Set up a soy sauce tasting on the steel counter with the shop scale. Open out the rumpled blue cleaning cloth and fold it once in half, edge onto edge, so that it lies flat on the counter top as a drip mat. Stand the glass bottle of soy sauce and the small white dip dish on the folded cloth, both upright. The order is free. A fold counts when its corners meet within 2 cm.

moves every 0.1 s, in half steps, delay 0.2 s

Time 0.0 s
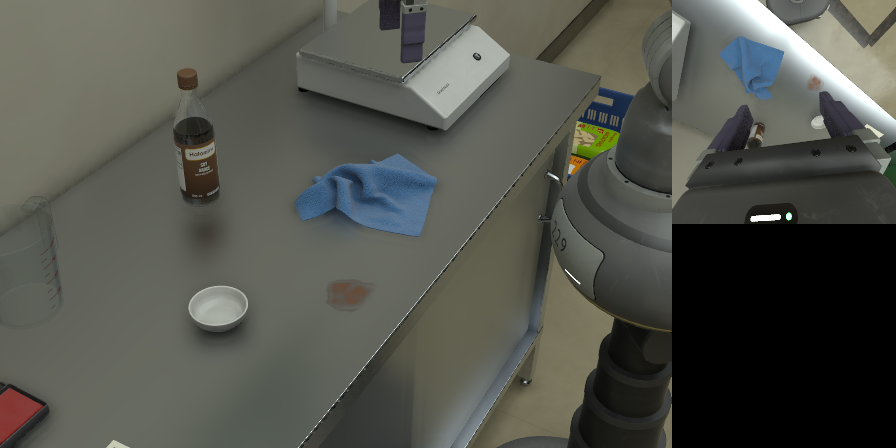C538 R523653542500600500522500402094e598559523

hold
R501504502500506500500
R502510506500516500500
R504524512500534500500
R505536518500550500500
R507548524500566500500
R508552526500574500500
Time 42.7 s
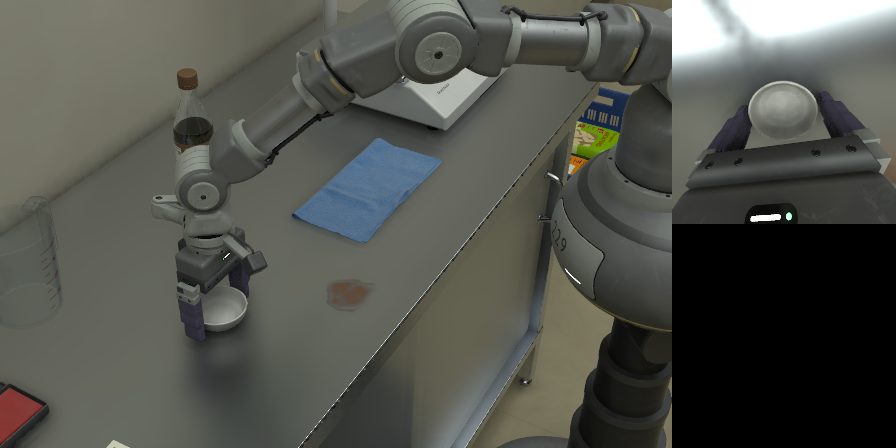C538 R457735496500600500446500416094e528630504

hold
hold
hold
R500498500500500500492
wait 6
R502488499
R502476499
R500460500
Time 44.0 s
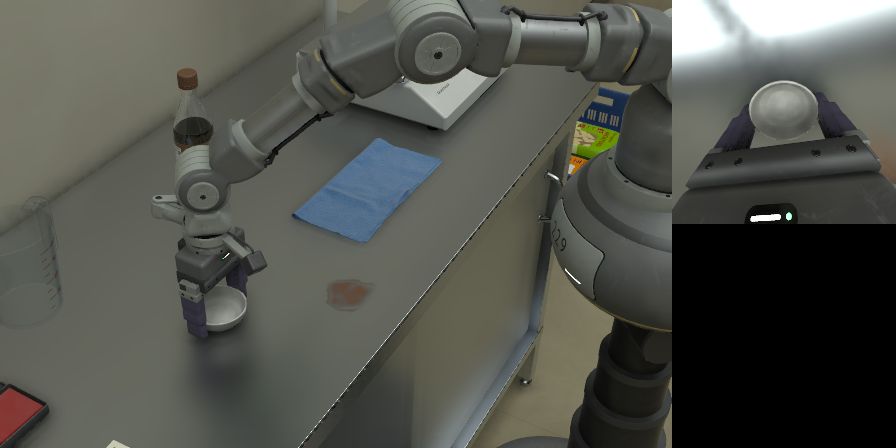C538 R457735496500600500446500416082e528630504

R500452500
R500456500
R502466499
R500480500
R500488500
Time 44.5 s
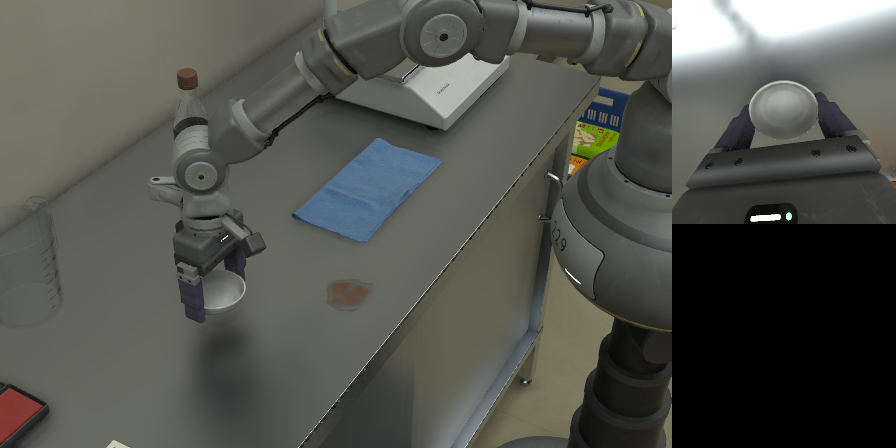C538 R457726496500600500446500416082e530624504

hold
hold
hold
R509498513
R521498529
R538498554
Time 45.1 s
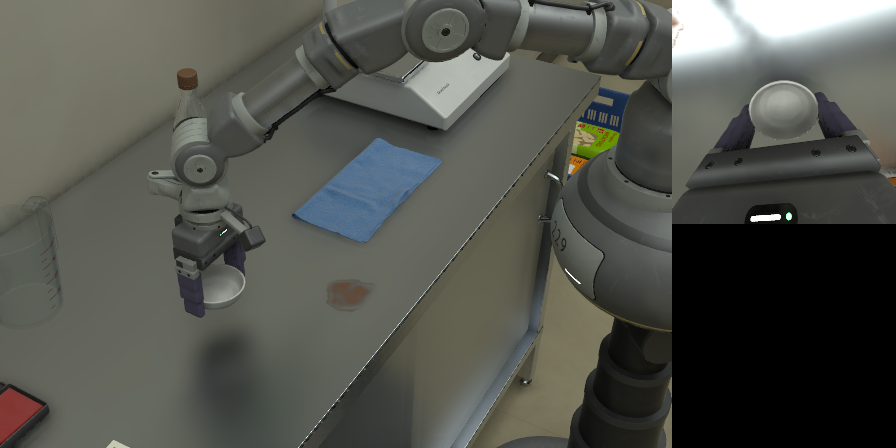C538 R457725496500600500446500416082e530623504

R553498575
R566498593
R573498603e521438561
R575498606e522444565
R575498606e525450566
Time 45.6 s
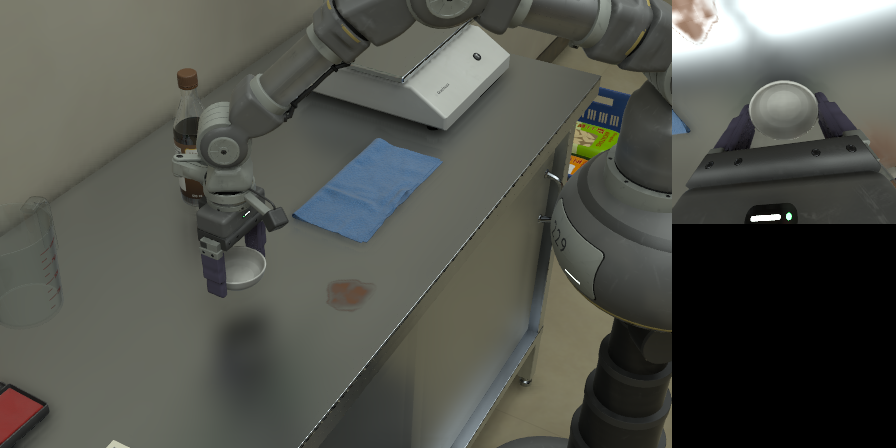C538 R467725510500600500446500416082e533611513

R577498605e525456563
R577498605e526460565
R576498608
R575498609
R575500606
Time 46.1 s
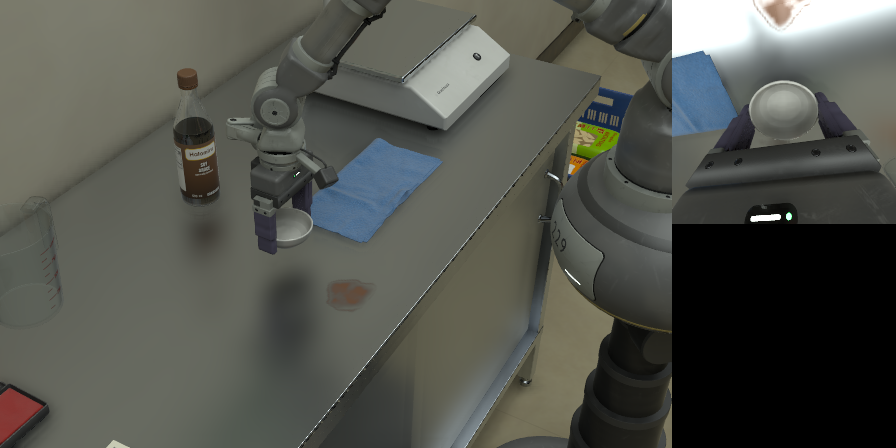C538 R486725537500600500446500416082e539600528

R575498606
R575498606
R575498606
R575500606
R575498606
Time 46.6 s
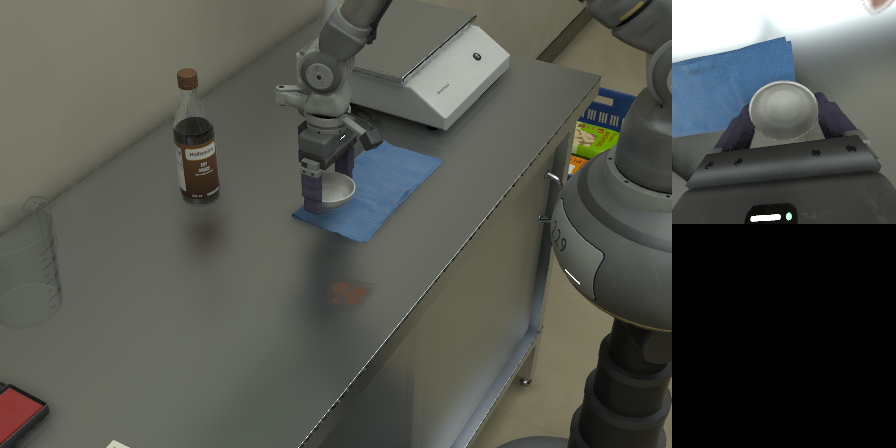C538 R503725561500600500446500416082e546595545

R575498606
R576500603
R566508593
R555518578
R536536551
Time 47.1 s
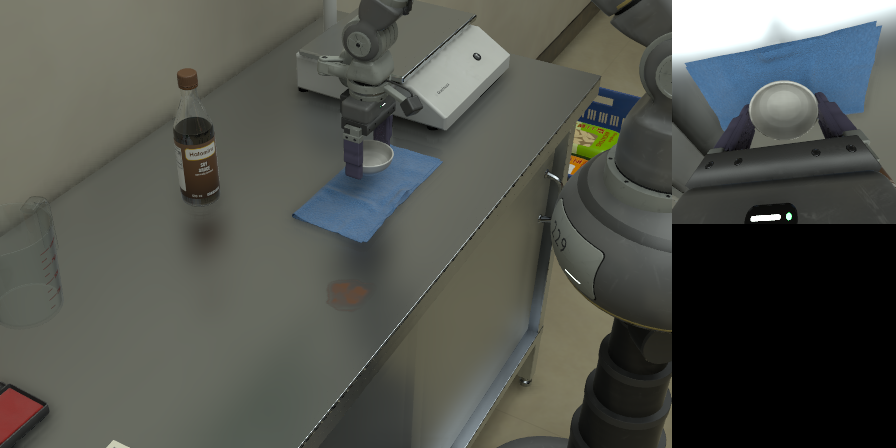C538 R519725584500600500446500416082e556594561

R517546524
R505544507
R500532500
R502518499
hold
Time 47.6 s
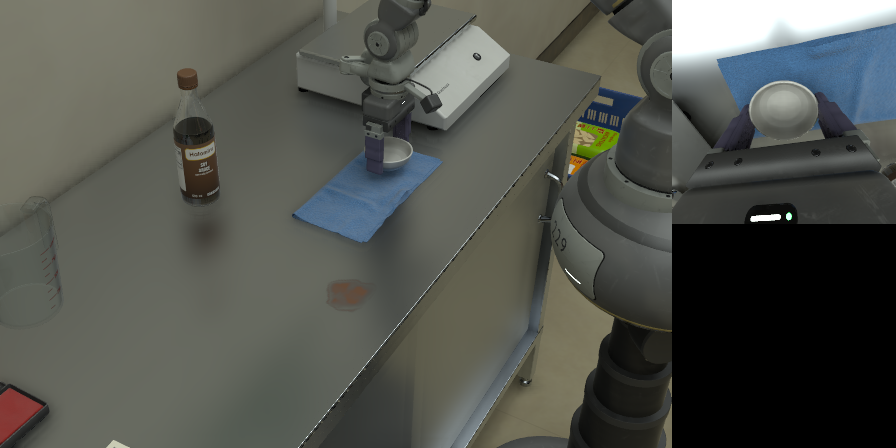C538 R524734591500600500446500416082e555600567

hold
hold
hold
hold
R500500500500500500512
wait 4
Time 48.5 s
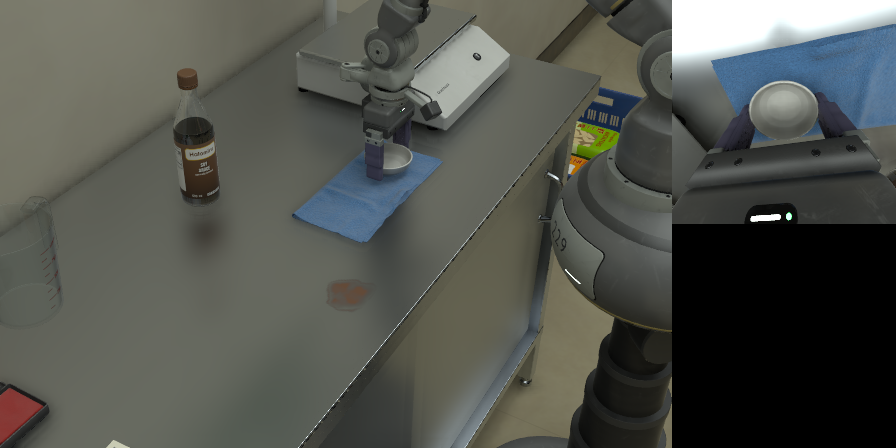C538 R524735591500600500446500416086e555601568

hold
R500496500
R500484500
R500466500
R498442497
R489424495502500503500
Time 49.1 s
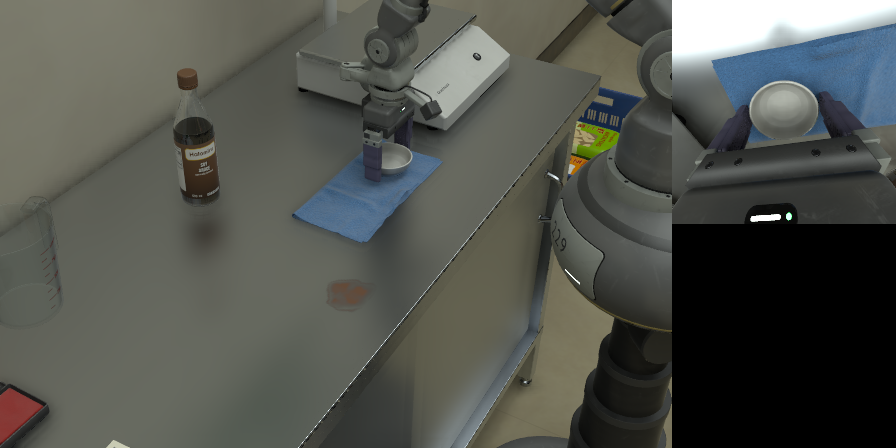C538 R524733591500600500446500416094e556599567

R459428487509496516500
R427444476516492533500
R400462466521488547500
R386468460523486553500
R381470459524486554500
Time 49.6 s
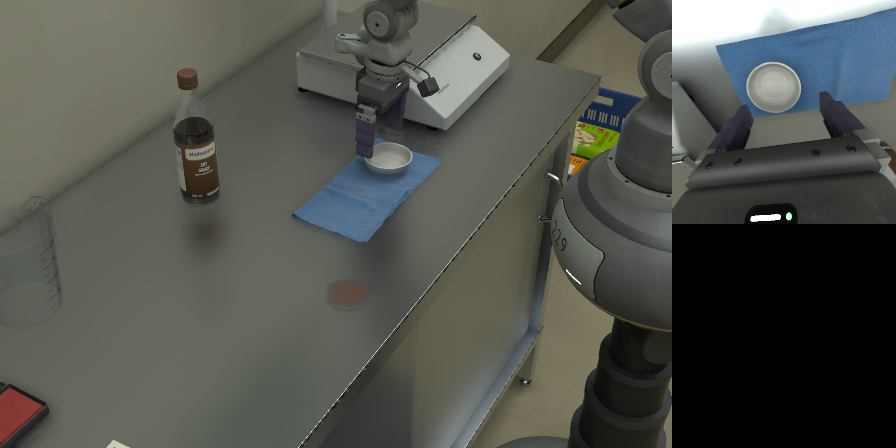C538 R515719588487599506449499414094e560589560

R378468459525486556500
R378468456525486556500
R378466456523486557500
R380466455523486557500
R381466457525486556500
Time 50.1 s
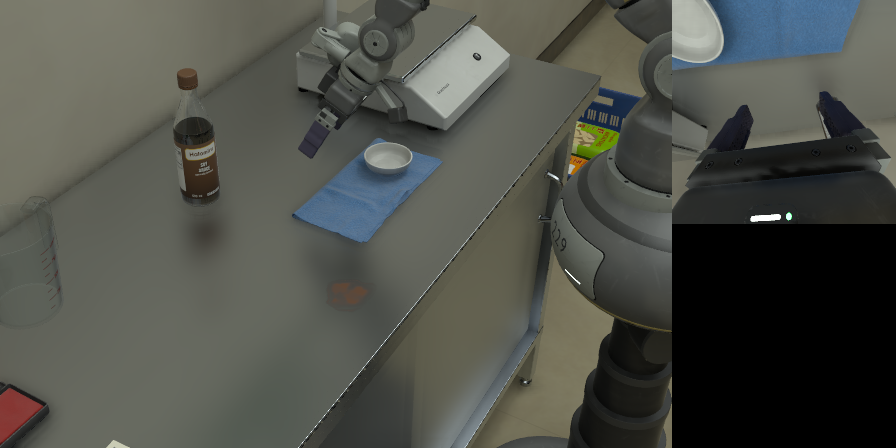C538 R489713579448583520460496409094e556589554

R388466456524486554500
R401468460522488548500
R425474470516490540500
R449482480512494528500
R470490489507496517500
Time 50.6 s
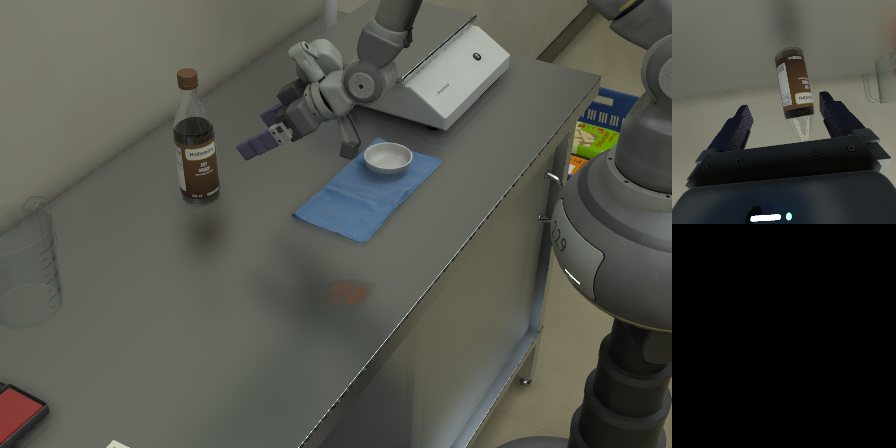C538 R462705569417549524471499404094e546598550

hold
R494500499
R500500500
R500500500
hold
